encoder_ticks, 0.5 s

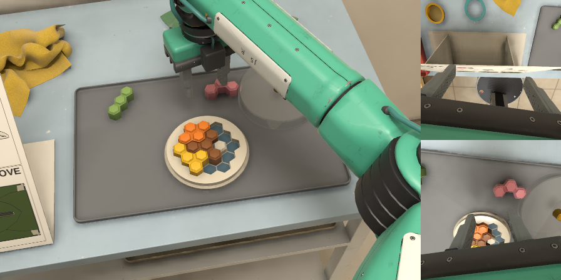R joints 79 26 -74 68 -103 96 16, 731 -188 74, -1 1 -100, 40 -92 -1, 51. L joints 113 38 -91 86 108 -105 50, 619 219 333, 0 0 -100, 0 -100 0, 110. Torso joints 555. Camera 202 -207 701, 55 2 -83, -1 -100 -3
2944,2345,1209,2820,874,3145,2230,51,3337,2480,1016,3028,3272,858,2620,110,555

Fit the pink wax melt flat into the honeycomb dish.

2960,2298,1194,2677,872,3112,1987,51,3337,2481,1017,3030,3273,858,2621,110,555
